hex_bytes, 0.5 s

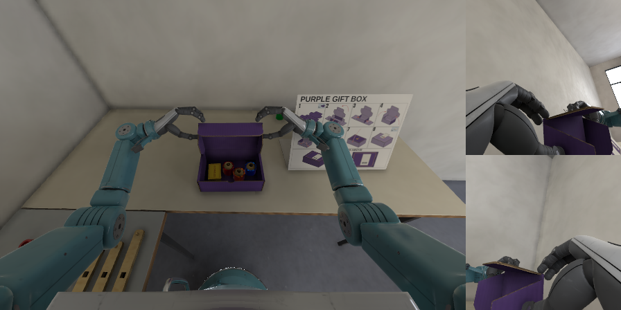R 100 344 411, -92 40 -8, -38 -78 50, 46, tips 15 16 124, 21 77 125, 4 77 126. L -117 344 409, 92 40 -6, -37 78 -51, 46, tips 15 -16 124, 21 -77 125, 4 -77 125. Base. Head 0 50. Camera 1334, 0 77 64, 100 0 0

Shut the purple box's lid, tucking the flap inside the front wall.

96B6698747BF7B55C885380080080080080080080080080096F9968728547B7A3A87B800800800800800800800800800800800800800800
